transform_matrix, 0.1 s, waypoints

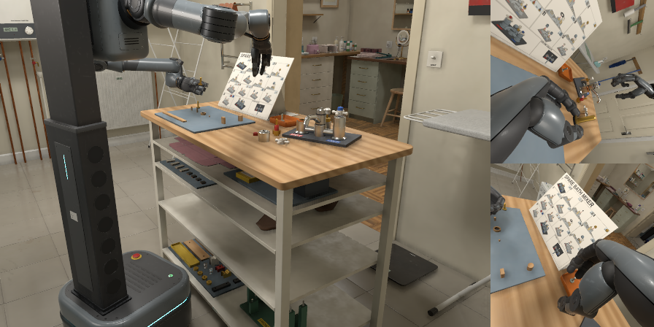R 489 -320 1087, -4 11 -99, 93 37 0, 42, tips 17 17 124, 26 76 125, 6 76 124, -13 40 67. L 484 -7 1007, -60 -79 10, -71 59 38, 6, tips 17 -30 124, 25 -60 124, 6 -45 65, -13 -42 58. Base. Camera -808 -1313 1288, 73 60 -34, 63 -78 -1
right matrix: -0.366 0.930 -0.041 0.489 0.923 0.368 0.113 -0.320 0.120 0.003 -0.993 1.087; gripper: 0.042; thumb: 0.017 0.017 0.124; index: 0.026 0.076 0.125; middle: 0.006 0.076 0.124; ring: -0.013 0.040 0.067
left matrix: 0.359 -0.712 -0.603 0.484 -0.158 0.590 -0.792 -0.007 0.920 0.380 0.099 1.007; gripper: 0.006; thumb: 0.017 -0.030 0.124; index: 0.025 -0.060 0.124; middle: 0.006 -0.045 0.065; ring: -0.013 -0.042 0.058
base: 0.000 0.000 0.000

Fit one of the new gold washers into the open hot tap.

right matrix: -0.431 0.902 -0.032 0.498 0.897 0.432 0.090 -0.266 0.095 0.010 -0.995 1.091; thumb: 0.017 0.018 0.124
left matrix: 0.385 -0.756 -0.529 0.509 -0.007 0.571 -0.821 -0.053 0.923 0.320 0.214 1.006; gripper: 0.000; thumb: 0.020 -0.038 0.122; index: 0.025 -0.053 0.122; ring: -0.013 -0.041 0.059
